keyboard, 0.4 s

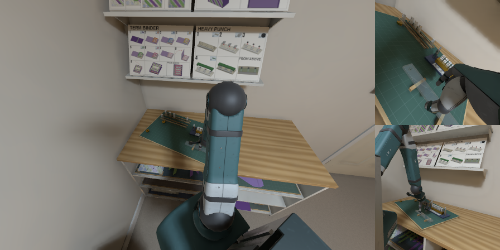R 89 710 538, -9 100 2, 17 0 99, 31, tips 15 15 125, 15 79 125, 6 44 74. Base. Head -30 44. Camera 770, 0 69 73, 100 0 0

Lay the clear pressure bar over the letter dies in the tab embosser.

> f19 x9 thumb 0 6 1 index 0 -5 0
